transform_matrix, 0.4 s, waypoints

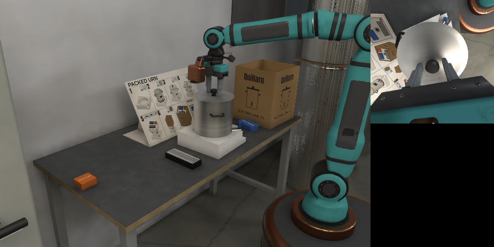R 544 130 240, 0 0 -100, -98 18 0, 48. Base. Camera -159 1285 646, 55 -74 -38, -80 -59 0
matrix: -0.176 -0.984 0.001 0.544 -0.984 0.176 0.003 0.130 -0.003 -0.001 -1.000 0.240; gripper: 0.048
base: 0.000 0.000 0.000

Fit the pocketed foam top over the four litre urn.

matrix: -0.176 -0.984 0.001 0.544 -0.984 0.176 0.003 0.129 -0.003 -0.001 -1.000 0.248
